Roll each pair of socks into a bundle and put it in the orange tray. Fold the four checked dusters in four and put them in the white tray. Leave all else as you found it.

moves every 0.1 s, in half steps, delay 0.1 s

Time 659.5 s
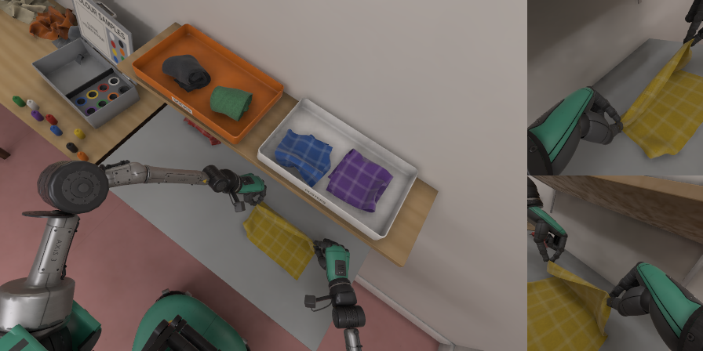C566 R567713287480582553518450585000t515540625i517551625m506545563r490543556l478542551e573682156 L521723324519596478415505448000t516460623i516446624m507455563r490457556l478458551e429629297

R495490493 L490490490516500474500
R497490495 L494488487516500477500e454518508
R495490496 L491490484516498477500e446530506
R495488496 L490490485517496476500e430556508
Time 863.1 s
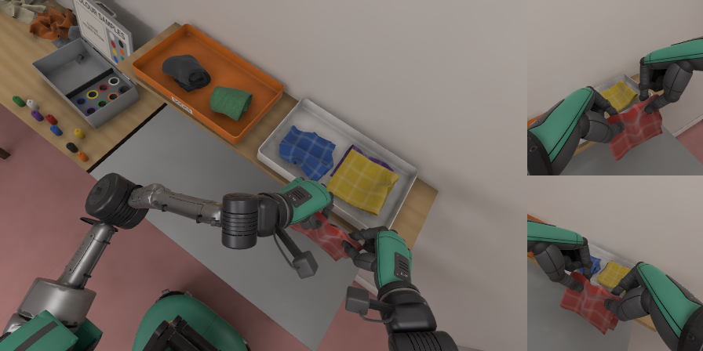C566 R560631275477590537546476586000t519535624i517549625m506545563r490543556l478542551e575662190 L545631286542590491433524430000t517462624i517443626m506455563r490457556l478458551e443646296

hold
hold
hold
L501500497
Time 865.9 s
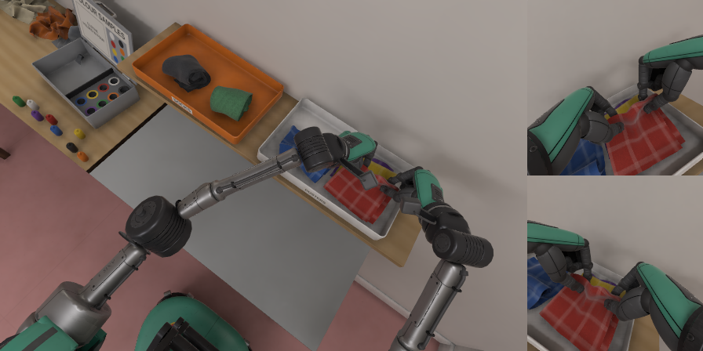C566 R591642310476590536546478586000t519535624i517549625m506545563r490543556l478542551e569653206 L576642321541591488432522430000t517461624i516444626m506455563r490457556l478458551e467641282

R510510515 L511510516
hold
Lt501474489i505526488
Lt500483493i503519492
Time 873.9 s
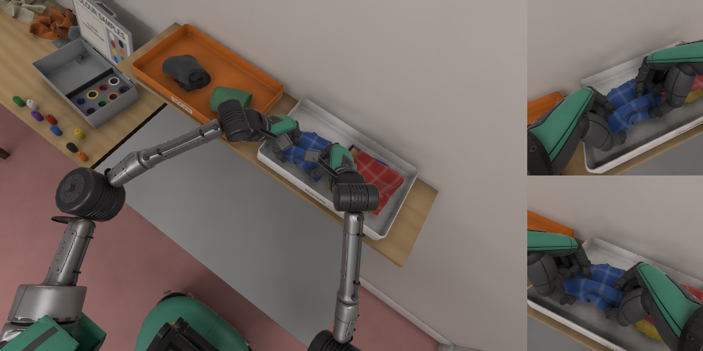C566 R551654326469592525554495584016t515525624i515567625m506544574r490540566l478539560e554655220 L536654336534592480438506421016t515476624i515433626m507457574r490460566l479461559e431644298

Rt500505500i500495500 Lt500495500i500505500
Rt500505500i500495500 Lt500495500i500505500
Rt500504500i501495500 Lt500495500i500506500
Rt500505500i501495500 Lt500495500i501506500
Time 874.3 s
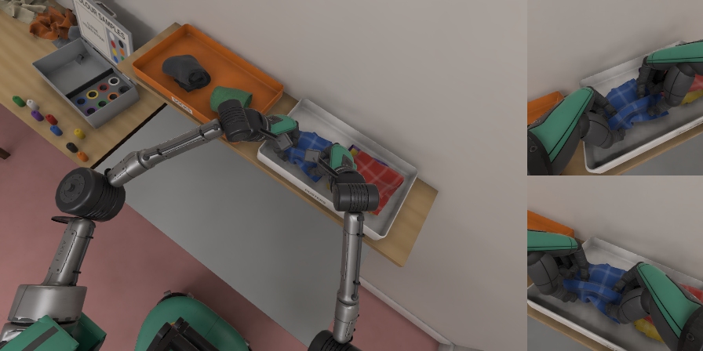C566 R551654326469592525554495584007t515530624i515561626m506544574r490540566l478539560e554655220 L536654336534592480438506421008t515471625i516439626m507457574r490460566l479461559e431644298

Rt500505500i501495500 Lt500495500i501506500
Rt500505500i500495500 Lt500495500i501506500
Rt500505500i500494500 Lt500495500i501506499
Rt500505500i501494499 Lt500494500i501507499
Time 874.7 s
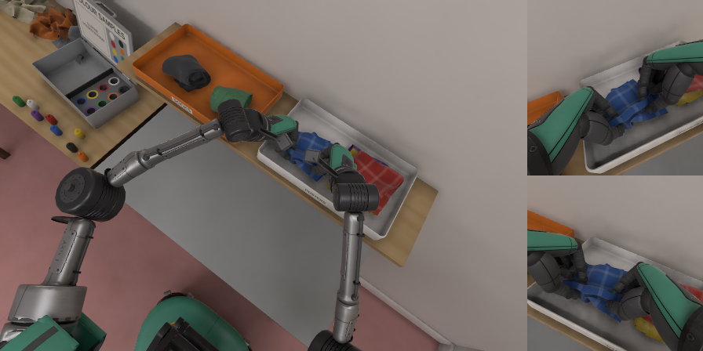C566 R551654326469592525554495584000t515536625i516555626m506544574r490540566l478539560e554655220 L536654336534592480438506421000t515465625i516445626m507457574r490460566l479461559e431644298

Rt500506500i501494499 Lt500494499i501507498
Rt500507499i501494498 Lt500492499
Rt500509499i500496499 Lt500490497i501508497
Rt501512496i501491497l500500499 Lt502480493i503519493m500500498r500500497l500500498
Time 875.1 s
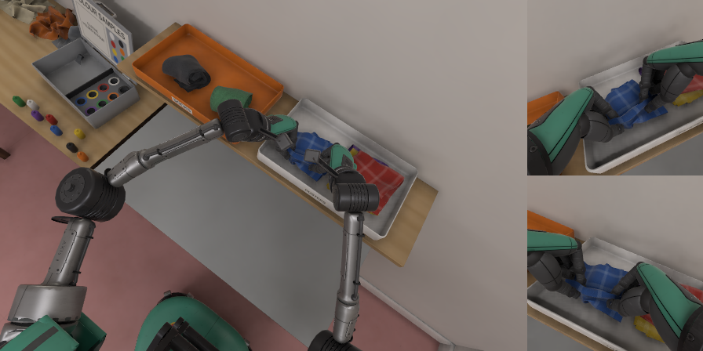C566 R551654326469592525554495584000t514537626i517553626m506544574r490540566l478539560e554655220 L536654336534592480438506421000t515464626i517447626m507457574r490460566l479461559e431644298

Rt503522492i504480492m500500497r500500497l501500497 Lt503470487i505529486m500500497
Rt504531485i506469485 Lt504467485i506531484m500500497r500500497l501500497
Rt504533484i506469484m500500497r500500497l501501497 Lm500500497r500500497
Rm500500497r500500497l501500497 Lm500500497r500500497l501499498
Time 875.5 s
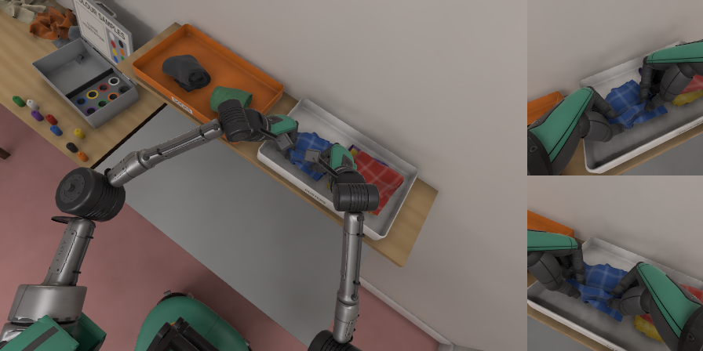C566 R551654326469592525554495584000t514539626i516553626m506544572r490540564l479539557e554655220 L536654336534592480438506421000t515463625i517448626m507457571r490460563l479461557e431644298

Rm500500497l501500498 Lm500500497r500500497l500500498
Rm500500497r500500497l500500498 Lm500500497r500500497l500500498
Rm500500497r500500497l500500498 Lm500500497l500500498
Rm500500497l500500498 Lm500500497r500499497l500499498
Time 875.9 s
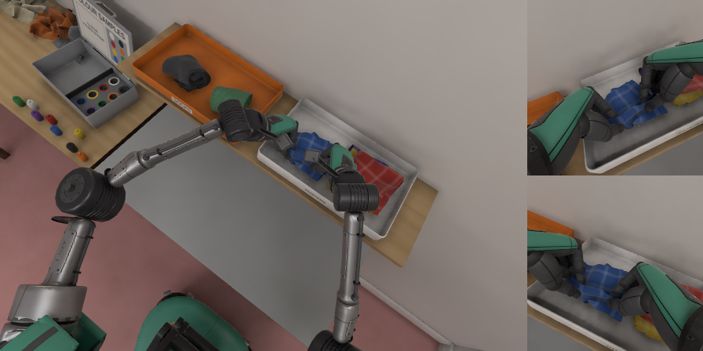C566 R551654326469592525554495584000t515539625i517553626m506544569r490540561l479539555e554655220 L536654336534592480438506421000t515463625i517447626m507457568r490460560l479460555e431644298

Rm500500497r500501497l500501498 Lm500500497l500499498
Rm500500497 Lm500499498
Rm500501498l500501499 Lr499499499l500499499
Rm500501498r499501499l500501499 Lm500499499l500499499
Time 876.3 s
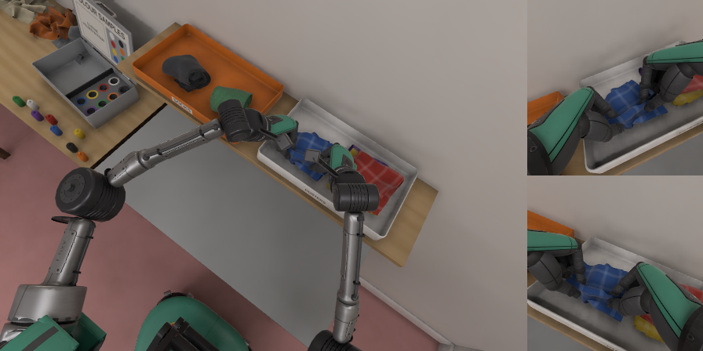C566 R551654326469592525554495584000t515539625i517553626m507544564r490541557l479540552e554655220 L536654336534592480438506421000t515463625i517447626m507456564r490459557l479459552e431644298

Lm500499499r500499499
Rr500501499l500501499 Lr500498499
Rr500502499
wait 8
R501500497
hold
hold
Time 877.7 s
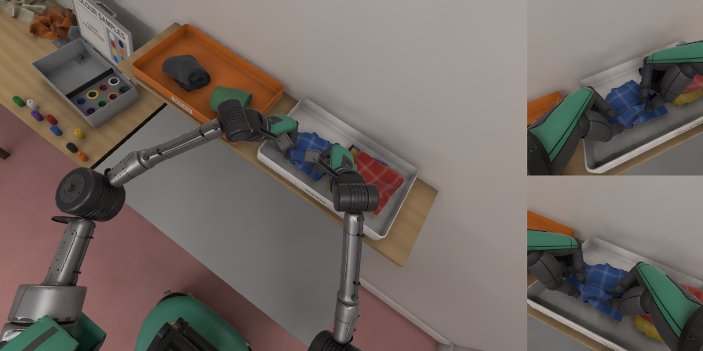C566 R551654326469592525553494584000t515539625i517553626m507545563r490543556l478542551e554655220 L536654336534592480438506421000t515463625i517447626m507455563r490457556l478458551e431644298

R500496500 L500496500
R498478501503498498500 L498478501502502499500
R497456502507496495500 L497458502507502495500e500478500
R496436501510496493500 L497436502512502492500
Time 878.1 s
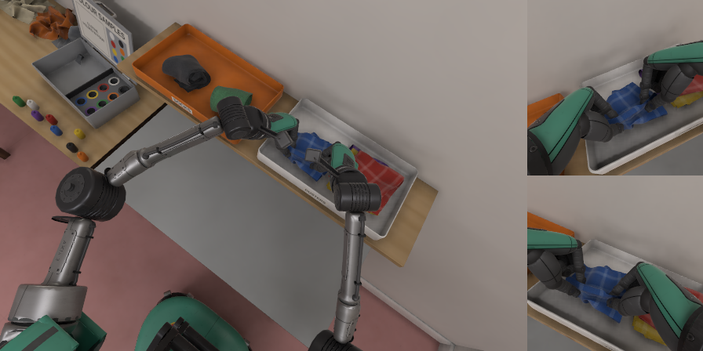C566 R552652326470592526553494585000t515539625i517553626m507545563r490543556l478542551e554654220 L536652336534592480438506422000t515463625i517447626m507455563r490457556l478458551e431643298

R493422497513498491500 L494422499513502491500
R494416495516500489500e505466494 L494416495514500488500
R494418492518500490500 L494418492515500487500
R493420486518500490500 L491420487517500486500
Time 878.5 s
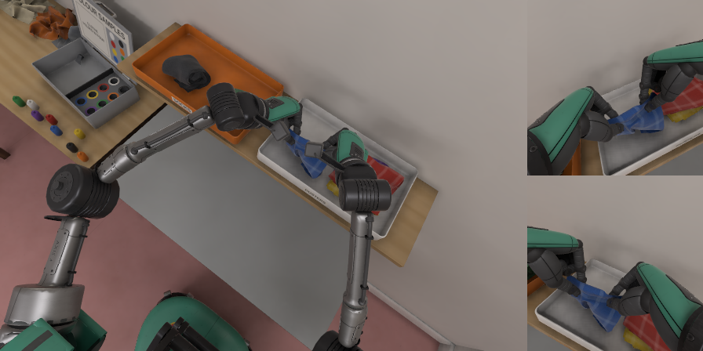C566 R551637327475591534551482584000t515539625i517553626m507545563r490543556l478542551e554647220 L535637336540591488438517423000t515462625i517447626m507455563r490457556l478458551e430638297

R488422479518500490500t504533485 L488424479518500488500
R484430470518500490500 L484430470515500487500
R482440459516500491500 L480440460514500488500e470486499
R478458447511500495500e529502478 L478458447e468486496
